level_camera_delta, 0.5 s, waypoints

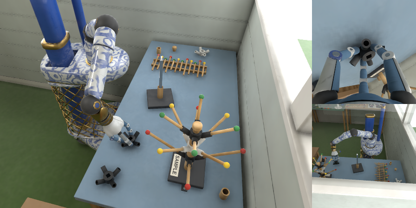R -121 791 563, 45 89 4, 89 -45 8, 36, tips 0 -21 147, 25 13 154, -26 12 154. Base. Camera 819, 1 71 70, 100 -1 0

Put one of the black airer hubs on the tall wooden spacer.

R514435526500500500484i486496496m514496497 B500500500
